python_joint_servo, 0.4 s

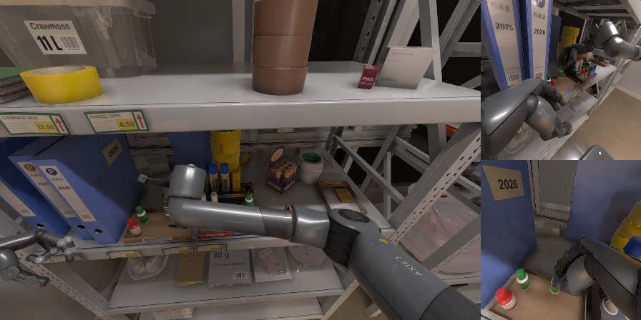R joints 66 12 -69 93 29 -67 100, 526 260 1099, -6 50 -87, 99 10 0, 9, tips 16 31 123, 24 57 125, 6 56 125, -13 41 58. L joints -35 49 49 116 119 -91 -7, 305 427 1105, -21 -67 -71, -95 31 0, 35, tips 17 -21 124, 26 -72 125, 6 -73 125, -13 -40 66. Torso joints 763. Base. Camera 138 5 1534, 81 4 -58, 5 -100 0
right.servo_j([1.159, 0.206, -1.206, 1.629, 0.510, -1.161, 1.744])
right.gripper.move(0.009)
right.move_thumb(0.016, 0.031, 0.123)
right.move_index(0.024, 0.057, 0.125)
right.move_middle(0.006, 0.056, 0.125)
right.move_ring(-0.013, 0.041, 0.058)
left.servo_j([-0.609, 0.855, 0.863, 2.025, 2.069, -1.596, -0.115])
left.gripper.move(0.035)
left.move_thumb(0.017, -0.021, 0.124)
left.move_index(0.026, -0.072, 0.125)
left.move_middle(0.006, -0.073, 0.125)
left.move_ring(-0.013, -0.040, 0.066)
torso.move(0.763)
base.move(0.000, 0.000, 0.000)

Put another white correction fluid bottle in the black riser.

right.servo_j([1.172, 0.227, -1.168, 1.728, 0.518, -1.288, 1.806])
right.gripper.move(0.000)
right.move_thumb(0.019, 0.045, 0.119)
right.move_index(0.023, 0.048, 0.122)
right.move_middle(0.006, 0.050, 0.122)
right.move_ring(-0.013, 0.042, 0.057)
left.servo_j([-0.610, 0.854, 0.863, 2.026, 2.069, -1.596, -0.115])
left.move_ring(-0.013, -0.041, 0.066)
